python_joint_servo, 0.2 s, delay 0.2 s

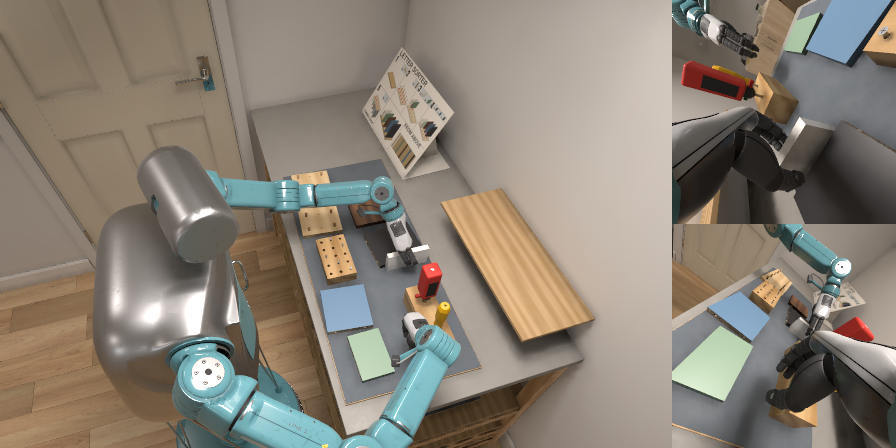R joints 75 41 -73 86 98 -63 -43, 520 -145 122, 0 0 -100, 17 98 0, 30, tips 15 25 125, 21 69 125, 4 69 126. L joints 56 18 -32 61 66 -71 -83, 627 149 68, 38 1 -93, 0 100 1, 44, tips 15 -17 125, 21 -76 125, 4 -76 125. Torso joints 324. Base. Camera 207 -591 1219, 16 61 -78, 97 -26 0
right.servo_j([1.303, 0.715, -1.271, 1.501, 1.708, -1.092, -0.756])
right.gripper.move(0.030)
right.move_thumb(0.015, 0.025, 0.125)
right.move_index(0.021, 0.069, 0.125)
right.move_middle(0.004, 0.069, 0.126)
left.servo_j([0.974, 0.313, -0.560, 1.066, 1.155, -1.232, -1.449])
left.gripper.move(0.044)
left.move_thumb(0.015, -0.017, 0.125)
left.move_index(0.021, -0.076, 0.125)
left.move_middle(0.004, -0.076, 0.125)
torso.move(0.324)
base.move(0.000, 0.000, 0.000)

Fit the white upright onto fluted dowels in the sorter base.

right.move_thumb(0.015, 0.024, 0.125)
left.gripper.move(0.028)
left.move_thumb(0.015, -0.026, 0.125)
left.move_index(0.021, -0.068, 0.125)
left.move_middle(0.004, -0.068, 0.125)
